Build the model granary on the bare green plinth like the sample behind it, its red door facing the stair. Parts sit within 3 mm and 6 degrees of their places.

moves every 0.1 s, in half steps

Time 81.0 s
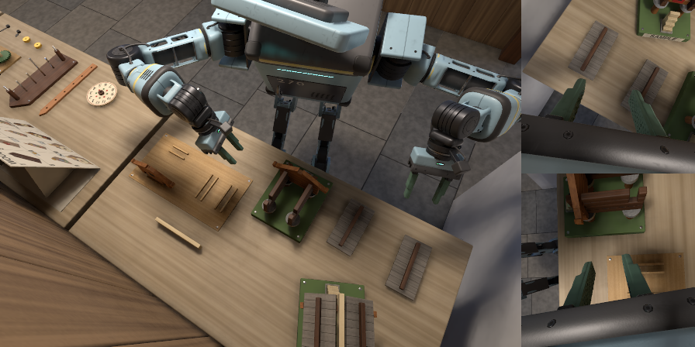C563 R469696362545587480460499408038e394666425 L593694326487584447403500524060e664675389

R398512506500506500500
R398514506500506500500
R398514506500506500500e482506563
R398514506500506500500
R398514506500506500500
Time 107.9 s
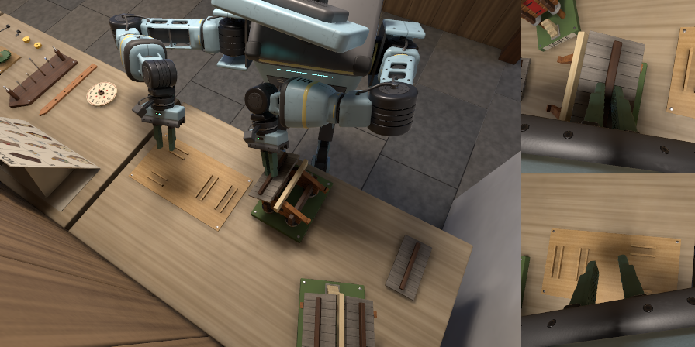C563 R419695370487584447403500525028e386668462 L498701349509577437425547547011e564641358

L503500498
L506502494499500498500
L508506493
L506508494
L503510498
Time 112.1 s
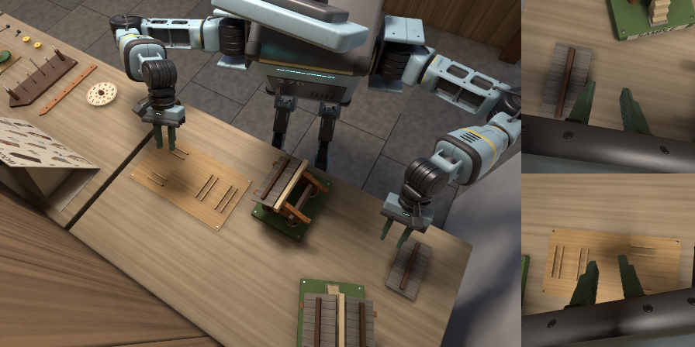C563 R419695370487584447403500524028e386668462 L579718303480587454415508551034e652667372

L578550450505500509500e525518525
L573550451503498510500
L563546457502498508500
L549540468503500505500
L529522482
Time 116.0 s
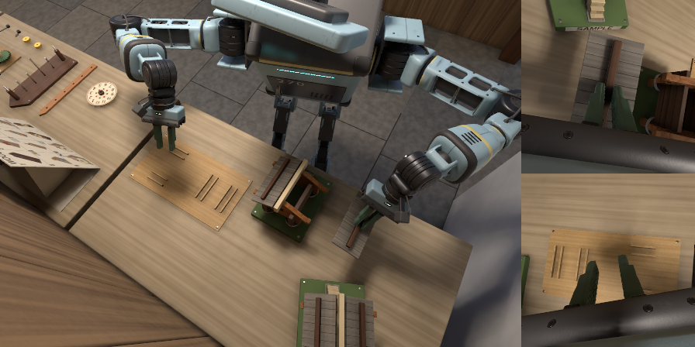C563 R419695370487584447403500525028e386668462 L553708315452583471418471550011e648665369

L411466550509502515500e468484475
L409468551508502514500
L408472553508502514500
L412476551508500514500
L422488545507500512500
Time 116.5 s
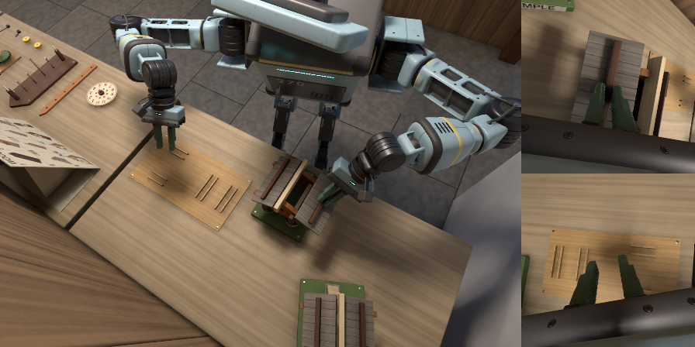C563 R419695370487584447403500525028e386668462 L529701329442578477423457547011e637662361

L437496536506502510500e467492480
L466500521
L490500506499500503500
L500500500
hold
L500500500
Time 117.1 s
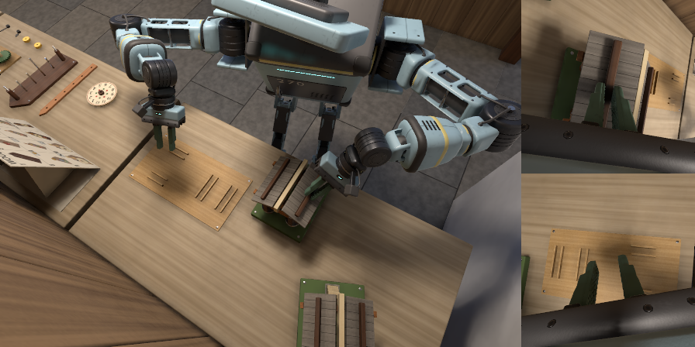C563 R419695370487584447403500525028e386668462 L523701333439576479425453547011e632660358

L498504501502500499500
L498508504
L498510504502502499500
L498510504
L497510502500500500500
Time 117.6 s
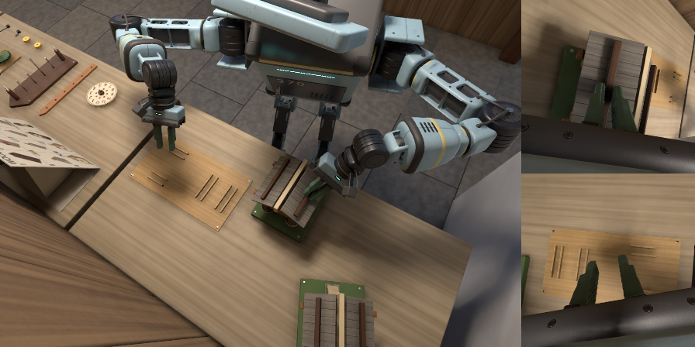C563 R419695370487584447403500525028e386668462 L522703333439577480425453547011e631661357

L497510502
L498510501
L498510501
L498512501
L497512502
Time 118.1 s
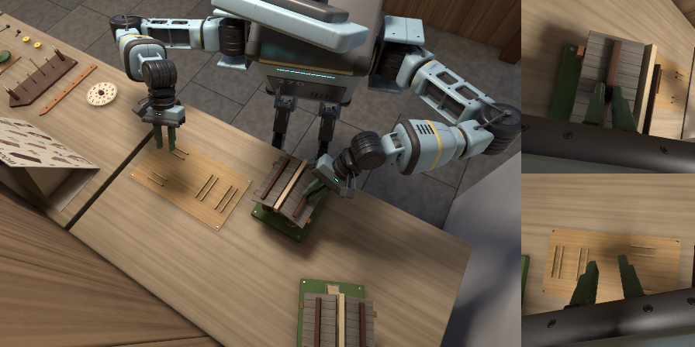C563 R419695370487584447403500525028e386668462 L521706334439577480425453547011e631663357

L498508501
hold
hold
L500502500
L500502500502500499517
hold
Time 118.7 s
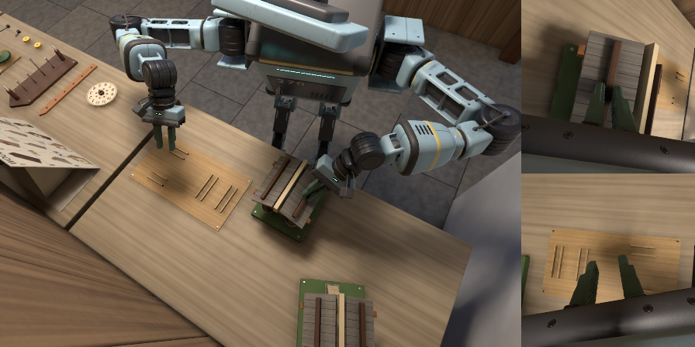C563 R419695370487584447403500525028e386668462 L521706334439576479425453547011e631663357

hold
hold
hold
hold
L520476495498498497500
L544454492496496493500
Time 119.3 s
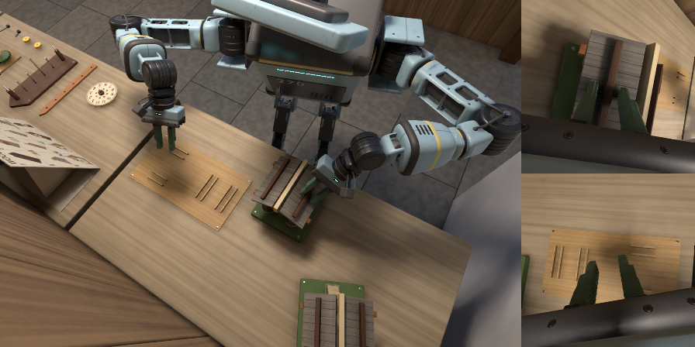C563 R418695370487584447403500525028e386668462 L523705333440577479424454547028e632662357

L574458490493492488500
L596478488490488483500e557480543
L609492487490486480500
L612498488490484480500
L610502489489484481500
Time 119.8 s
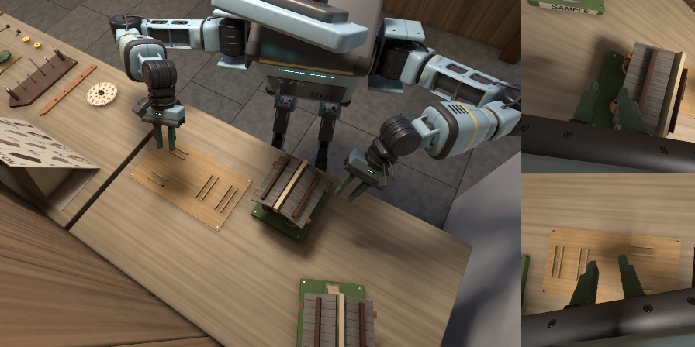C563 R419695370487584447403500524028e386668462 L548699330455583467414470541028e647659369

L612502488488486479500
L612502488489486478500e550508556
L610500489490486480500
L610496489489486481500
L609490490489486481500
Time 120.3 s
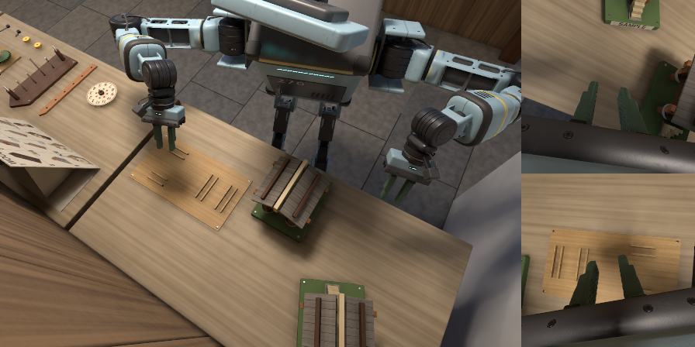C563 R418695370487584447403500524028e386668462 L578698327475585453406490531028e661664385

L591480492492488484500
L569476493494490487500
L537484496496494493500
hold
hold
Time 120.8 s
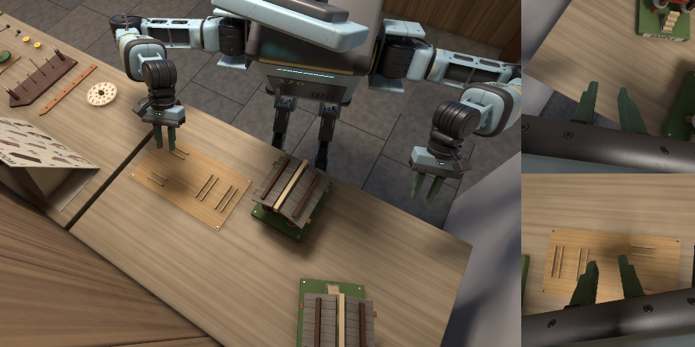C563 R419695370487584447403500525028e386668462 L593694326486584447403500525028e666667393

hold
hold
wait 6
L500498500
hold
hold
